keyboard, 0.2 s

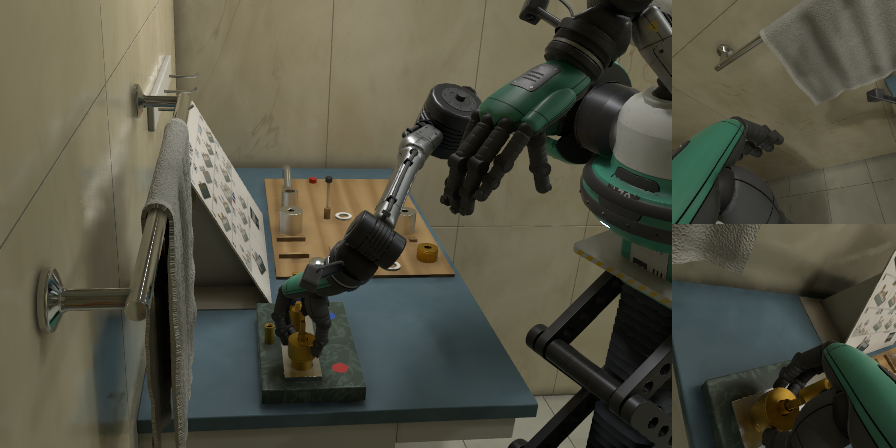R -19 594 944, 0 100 1, -76 -1 65, 36, tips 14 20 124, 23 71 125, 7 71 125, -10 43 56, -22 42 50. L 183 267 733, 0 100 0, 89 0 45, 96, tips 15 12 123, 21 -106 124, 4 -106 125, -13 -107 122, -28 -104 102. Base. Camera 669, 2 39 92, 100 -5 0

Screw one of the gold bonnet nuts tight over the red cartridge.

R> f1 q2 z2 thumb -2 -8 1 index 0 4 1 middle 0 4 1
